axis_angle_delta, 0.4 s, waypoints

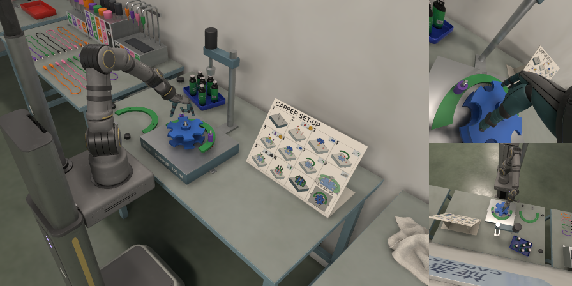R 465 90 173, 0 1 -100, 79 -61 -1, 57, tips 13 -8 104, 13 86 105, 5 37 63. Base. Camera -339 -947 1082, 54 56 -63, 73 -69 1

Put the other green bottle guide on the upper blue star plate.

position: 3.8 10.1 -3.0; rotation: -0.01 -0.01 1.00 13.4; gripper: 4.7; thumb: 0.0 0.8 0.2; index: 0.0 -1.0 0.2; middle: 0.1 0.0 0.0
base: 0.0 0.0 0.0
